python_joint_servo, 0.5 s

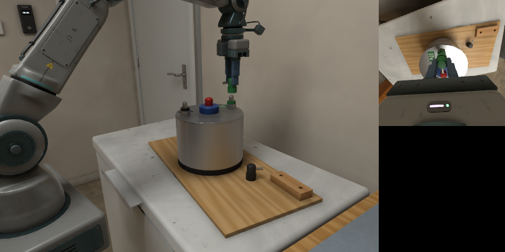R joints 2 34 -10 68 6 78 11, 649 -81 267, 0 0 -100, -39 -92 0, 23. Torso joints 534. Camera -22 -591 416, 65 69 -33, 72 -70 -4
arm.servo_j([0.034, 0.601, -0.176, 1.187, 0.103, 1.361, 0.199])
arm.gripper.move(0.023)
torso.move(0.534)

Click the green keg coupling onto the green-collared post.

arm.servo_j([0.032, 0.599, -0.176, 1.214, 0.103, 1.337, 0.200])
arm.gripper.move(0.000)
